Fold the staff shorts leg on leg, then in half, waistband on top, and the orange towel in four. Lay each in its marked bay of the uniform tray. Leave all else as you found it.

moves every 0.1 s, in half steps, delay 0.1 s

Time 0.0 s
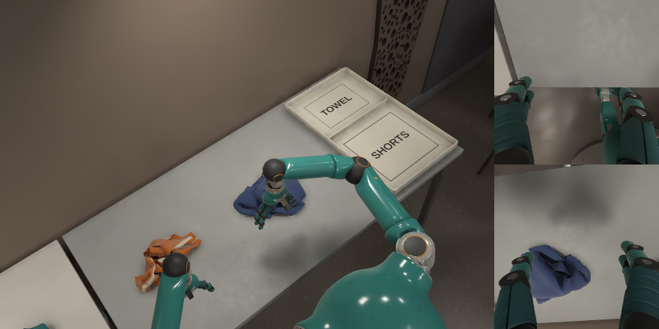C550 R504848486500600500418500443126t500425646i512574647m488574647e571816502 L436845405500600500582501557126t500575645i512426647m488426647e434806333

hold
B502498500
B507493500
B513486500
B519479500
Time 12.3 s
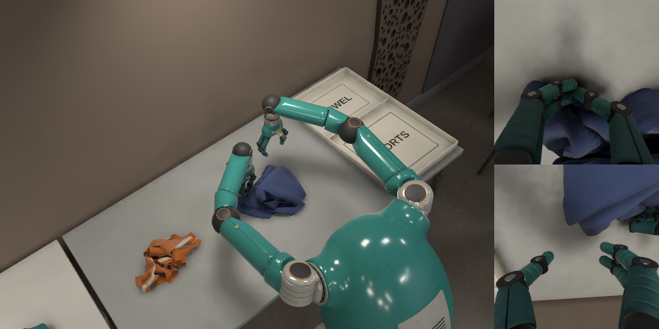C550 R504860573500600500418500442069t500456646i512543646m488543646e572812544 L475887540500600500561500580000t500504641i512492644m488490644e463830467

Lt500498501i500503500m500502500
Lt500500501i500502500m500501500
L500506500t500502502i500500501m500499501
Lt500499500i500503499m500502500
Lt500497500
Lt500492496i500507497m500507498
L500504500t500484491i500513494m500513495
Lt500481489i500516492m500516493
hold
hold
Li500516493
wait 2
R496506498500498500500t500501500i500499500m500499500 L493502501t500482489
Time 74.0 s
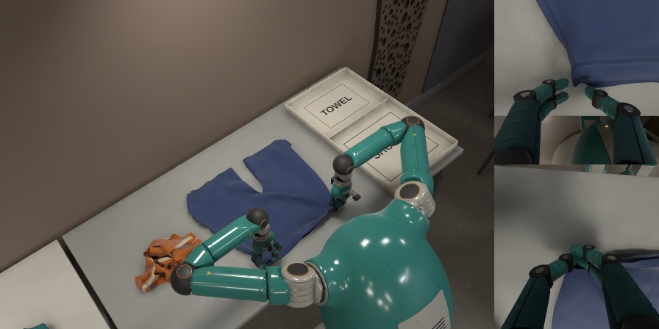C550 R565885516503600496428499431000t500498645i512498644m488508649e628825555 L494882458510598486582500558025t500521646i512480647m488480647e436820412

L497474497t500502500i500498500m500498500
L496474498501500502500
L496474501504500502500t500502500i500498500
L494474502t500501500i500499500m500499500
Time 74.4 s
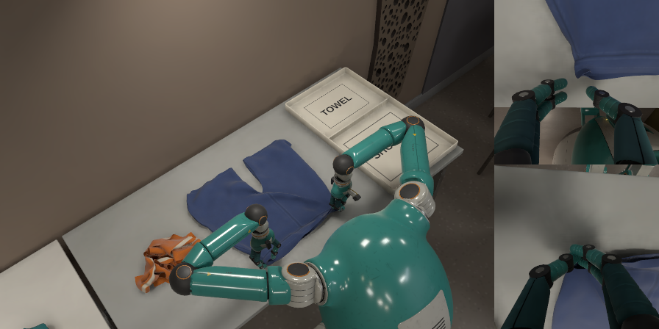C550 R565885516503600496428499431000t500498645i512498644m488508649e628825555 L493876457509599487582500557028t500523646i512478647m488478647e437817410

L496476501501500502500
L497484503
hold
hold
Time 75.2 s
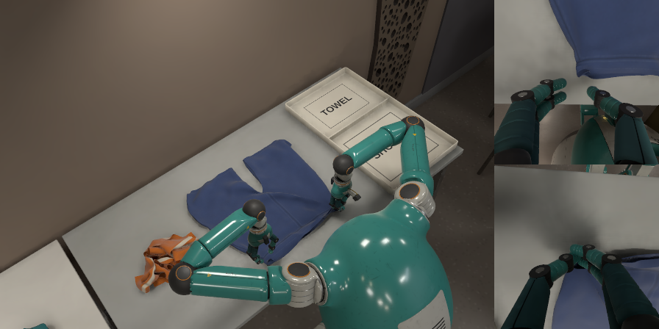C550 R565885516503600496428499431000t500498645i512498644m488508649e628825555 L490870460508599489580500560031t500525646i512477647m488476647e437814410

L454472551505486506500t500502500i500498500m500498500
L450470555507486508500e502486511
L450472555507484508500t500502500i500498500m500498500e501486510
L450476555505482506500e502492517
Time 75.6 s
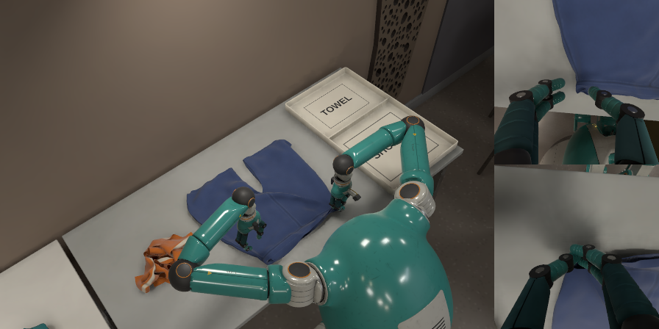C550 R565885516503600496428500431000t500498645i512498644m488508649e628825555 L478863473504600495571501570036t500527646i512474647m488474647e437812412

L447480555505484506500t500502500i500498500m500498500
L445484556507484508500
L447488558507484508500t500502500i500498500m500498500
L445496559505482506500
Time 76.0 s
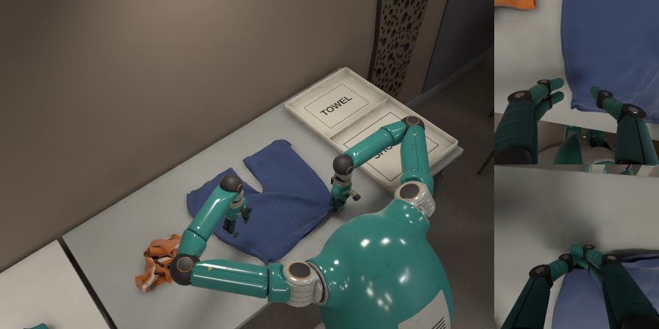C550 R565885515503600496428500431000t500498645i512498644m488508649e628825555 L467860484501600498563501578039t500529646i512473647m488473647e438812417

L445498559503482503500i500498500m500498500
L444500557501482502500t500501500
L444502557501482502500t500501500
L445504556501482502500i500499500
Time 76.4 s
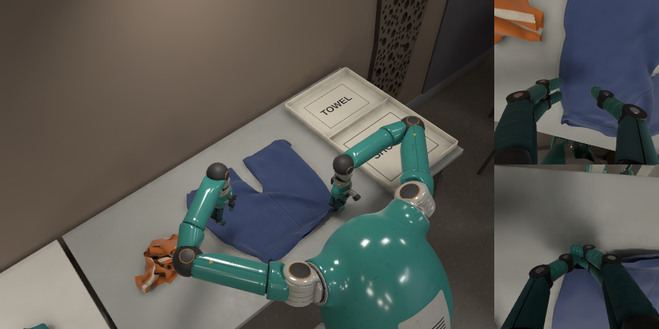C550 R565885516503600496428500431000t500498645i512498644m488508649e628825555 L455860497500600499552500586042t500530646i512471647m488471647e439814425

L444502557501484502500t500502500i500499500m500499500
L443502556501484502500e514498546
L444504555501482502500i500499500m500498500
L450504549501484502500i500499500
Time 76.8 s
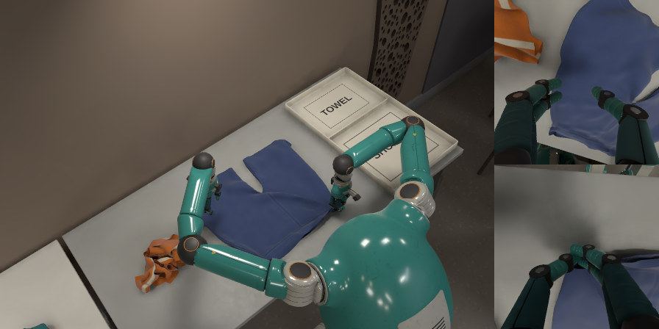C550 R565885516503600496428500431000t500498645i512498644m488508649e628825555 L443860509501600500540500592044t500532646i512470647m488470647e442814435

L459504541501488502500
L470504532500490503500
L477504523
L489500512501496502500
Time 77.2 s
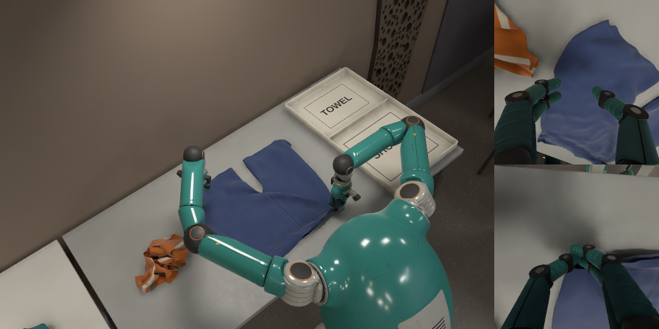C550 R565885516503600496428500431000t500498645i512498644m488508649e628825555 L436861516500600499533501594045t500532646i512470647m488469647e445815443

L495500504
hold
hold
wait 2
R497500500500498500500 B500500498
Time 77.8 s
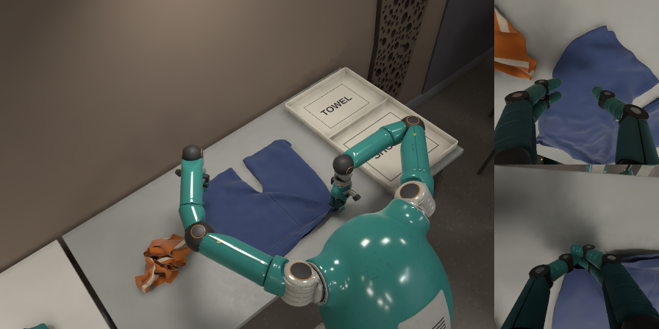C550 R565885516503600496428499431000t500498645i512498644m488508649e628825555 L435861517500600500532500595045t500532646i512470647m488469647e445815444

R494500500 B500500496
R493500498500498500500 B501499495
R492502497500498500500 B501499494
R489502496500496500500 B501499492
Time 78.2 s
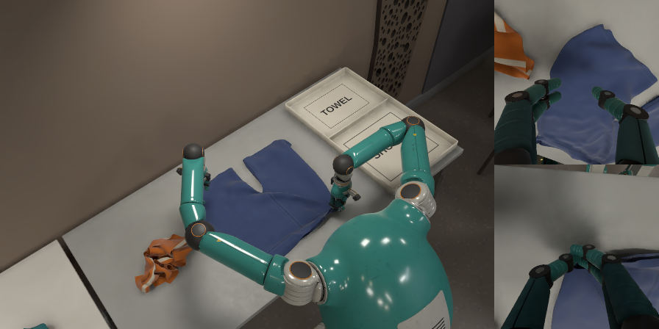C550 R565885516503600496428499431000t500498645i512498644m488508649e628825555 L437861519500600500534500594045t500532646i512470647m488469647e446815446

R486500496500496500500 B501499490
R485500495502496499500 B501499489
R485500495500496500500 B501499488
R481500493500494500500 B501498487
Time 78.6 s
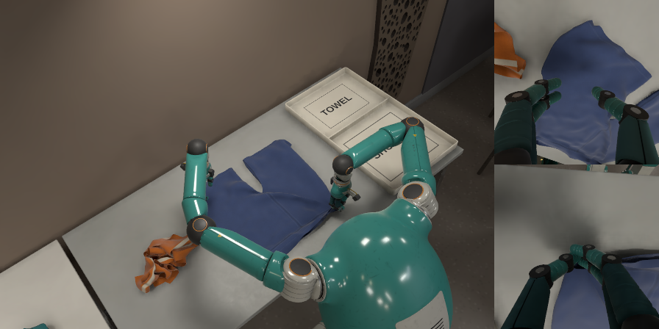C550 R565885516503600496428500431000t500498645i512498644m488508649e628827554 L440861524500600500537500593045t500532646i512470647m488469647e447815451

R481500493500494500500 B501498486
R479502492500494500500 B501498485
R478502493500494500500 B501498483
R475500493500492500500 L500500500 B501498482
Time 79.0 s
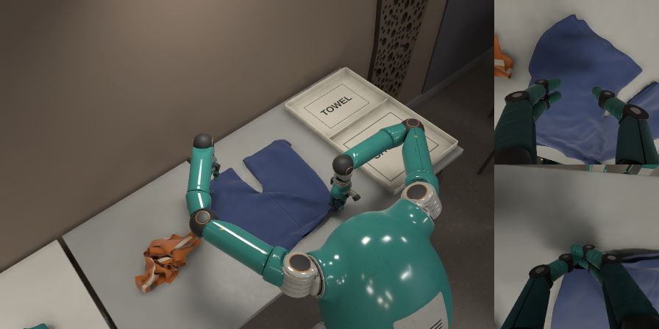C550 R565885516503600496428500431000t500498645i512498644m488508649e628828554 L445861531500600500541500591045t500532646i512470647m488469647e449815458

R474500491500492500500 B502498481
R472500490500492500500 B502498481
R471500491500492500500 B502498480
R469500490500492500500 B502498479
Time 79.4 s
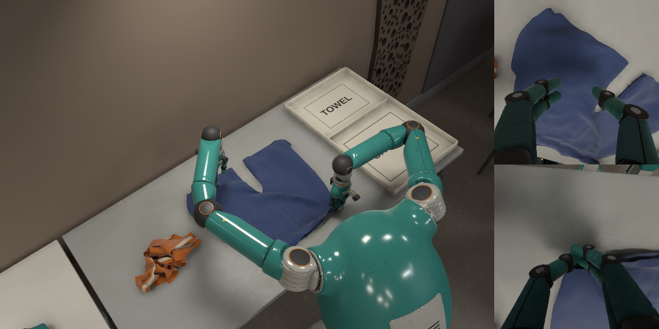C550 R564885516504600496428500431000t500498645i512498644m488508649e628829552 L453861541500600500547500588045t500532646i512470647m488469647e451815466

R471500488500490500500 B502498478
R469500490500490500500 B502497477
R468500488500490500500 B502497477
R468502488501490502500 B502497476
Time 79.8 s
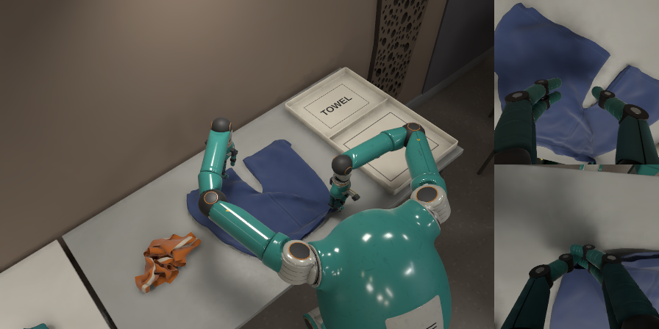C550 R564885516504600496428500430000t500498645i512498644m488508649e629830551 L461861550500600500552500585045t500532646i512470647m488469647e455815476

R465502488501490502500 B502497476
R465500488500490500500 B502497476
R465500488500490500500 B502497476
R467500487500490500500 B502498475
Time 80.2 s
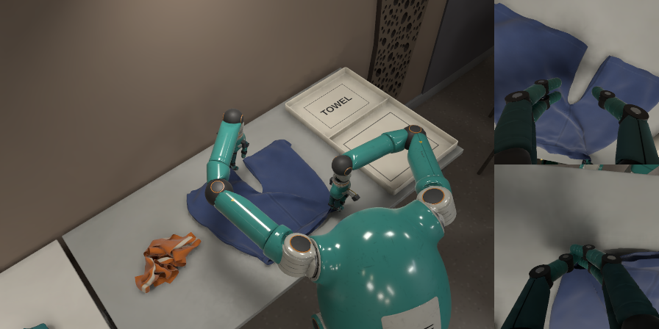C550 R564885516503600497429500430000t500498645i512498644m488508649e629831548 L473861561500600500559500581045t500532646i512470647m488469647e460815487

R467500487500490500500 B502498475
R465500488500490500500 B502497475
R467500489498490501500 B502497476
R468500488498490501500 B502497476
